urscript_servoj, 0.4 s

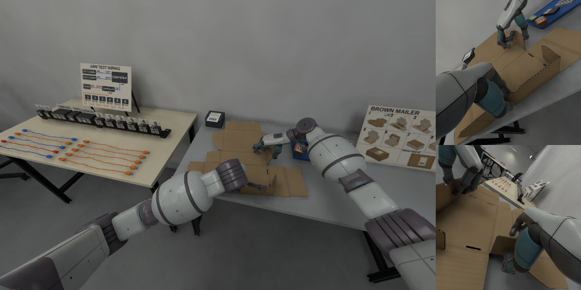R joints 77 24 -47 62 94 -73 -70, 839 -75 53, 1 21 -98, 5 98 21, 25, tips 20 26 134, 25 87 135, 9 55 93. L joints 53 28 -50 121 10 -95 57, 616 32 49, 0 0 -100, -100 -3 0, 0, tips 21 -40 152, 29 -58 153, 7 -57 151. Torso joints 468. Base. Camera 201 20 656, 73 18 -66, 24 -97 0
servoj([1.3450, 0.4204, -0.8126, 1.0750, 1.6357, -1.2746, -1.2149]) # right
rq_move(202) # right
set_thumb([0.020, 0.026, 0.134]) # right
set_index([0.025, 0.087, 0.135]) # right
set_middle([0.009, 0.055, 0.093]) # right
servoj([0.9220, 0.4829, -0.8709, 2.1113, 0.1776, -1.6573, 0.9893]) # left
rq_move(255) # left
set_thumb([0.021, -0.040, 0.152]) # left
set_index([0.029, -0.058, 0.153]) # left
set_middle([0.007, -0.057, 0.151]) # left
set_torso([0.468])
set_base([0.000, 0.000, 0.0000])

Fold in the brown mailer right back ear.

servoj([1.3394, 0.3687, -0.8409, 1.0482, 1.6017, -1.2357, -1.2015]) # right
rq_move(230) # right
set_thumb([0.028, 0.033, 0.131]) # right
set_index([0.025, 0.088, 0.135]) # right
set_middle([0.009, 0.054, 0.093]) # right
servoj([0.9177, 0.4817, -0.8789, 2.0963, 0.1710, -1.6415, 0.9880]) # left
set_thumb([0.024, -0.069, 0.141]) # left
set_index([0.029, -0.041, 0.145]) # left
set_middle([0.007, -0.054, 0.149]) # left
set_torso([0.467])
set_base([0.000, 0.000, -0.0001])
